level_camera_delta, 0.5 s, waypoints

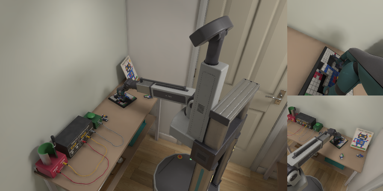R -195 1170 1465, 1 100 0, -66 1 75, 43, tips 15 4 122, 15 90 122, 7 33 70, -8 29 64, -17 31 56. Base. Camera 1227, 0 62 79, 100 -1 0

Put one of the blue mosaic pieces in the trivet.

R483509508500483501485t502527497i502474500m500500501r500500499l501499502 B500500500
